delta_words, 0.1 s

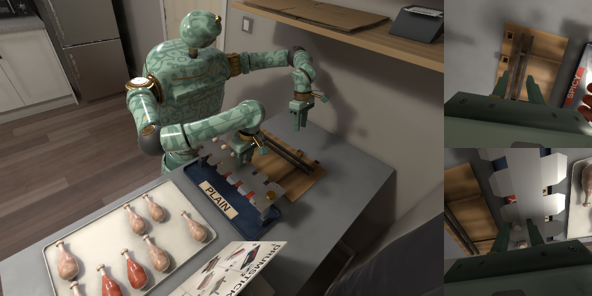R 112 567 544, 4 100 4, -76 6 -65, 36. L 366 558 756, 17 97 -20, -76 0 -65, 36. Base. Camera 754, 4 68 73, 100 -6 0

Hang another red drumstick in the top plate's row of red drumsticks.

R left 11 up 21 near 8 tipaway 0 L right 0 B500500500
